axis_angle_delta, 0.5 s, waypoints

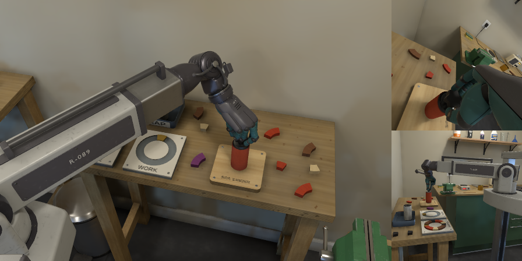R 377 -533 147, 2 0 -100, -59 -81 -1, 34, tips 14 21 122, 24 70 123, 6 69 122, -8 29 71, -16 30 61. Base. Camera -318 -426 883, 70 2 -71, 0 -100 -2

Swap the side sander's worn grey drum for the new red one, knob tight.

position: 0.1 -0.1 0.0; rotation: 0.01 0.02 1.00 28.0; gripper: 4.2; thumb: 0.0 -0.3 0.0; index: 0.0 0.5 0.0; middle: 0.0 0.5 0.0; ring: 0.0 0.0 0.0; little: 0.1 0.0 0.0
base: 0.0 0.0 0.0
